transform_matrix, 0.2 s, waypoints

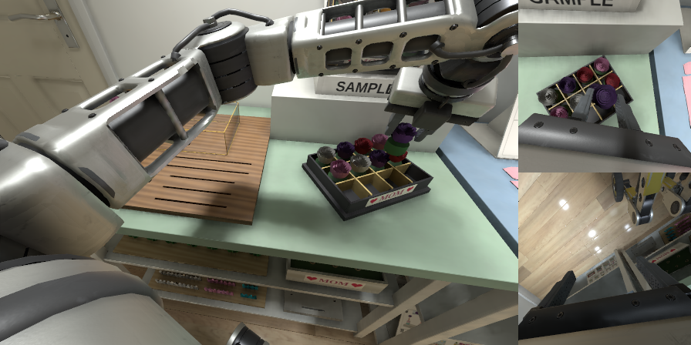R 221 -360 93, 0 0 -100, 0 100 0, 110. L 540 -5 137, 49 7 -87, 13 -99 -1, 39. Base. Head 32 42. Camera 111 44 342, 62 39 -68, 53 -85 0
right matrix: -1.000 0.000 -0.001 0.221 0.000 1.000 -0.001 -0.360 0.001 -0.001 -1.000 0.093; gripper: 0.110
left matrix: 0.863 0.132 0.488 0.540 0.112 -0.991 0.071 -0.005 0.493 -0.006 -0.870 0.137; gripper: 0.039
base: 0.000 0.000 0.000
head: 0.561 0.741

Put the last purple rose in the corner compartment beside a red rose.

right matrix: -1.000 0.000 -0.001 0.221 0.000 1.000 0.000 -0.360 0.001 0.000 -1.000 0.093
left matrix: 0.861 0.121 0.494 0.550 0.104 -0.993 0.063 -0.042 0.498 -0.003 -0.867 0.135; gripper: 0.001
